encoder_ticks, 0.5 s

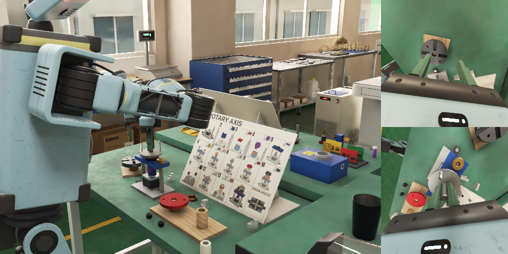R joints 82 14 -86 102 73 -94 132, 375 -2 173, 1 -1 -100, 71 70 0, 16. L joints 84 40 -89 99 76 -83 -59, 454 196 141, 0 0 -100, 88 -48 0, 64. Torso joints 508. Base. Camera -389 -1135 643, 62 73 -28, 76 -65 -2
2984,2211,1071,3214,2874,981,3554,16,3005,2505,1032,3178,2917,1107,1379,64,508,0,0,2048

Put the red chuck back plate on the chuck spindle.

2995,2211,1083,3220,2888,967,3558,31,3005,2505,1032,3178,2917,1107,1379,64,508,0,0,2048
